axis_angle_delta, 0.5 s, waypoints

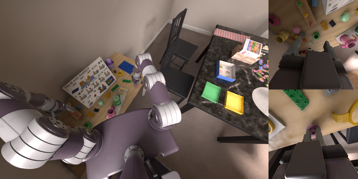R 511 -216 38, 1 0 -100, 49 -87 0, 20. L 330 383 245, 0 -1 -100, 0 -100 1, 80. Base. Camera 5 -20 939, 44 -15 -89, -32 -95 0

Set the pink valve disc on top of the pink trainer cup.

right position: -3.7 5.2 7.1; rotation: -0.02 1.00 0.00 0.1; gripper: 0.0
left position: 0.0 0.0 0.0
base: 0.0 0.0 0.0
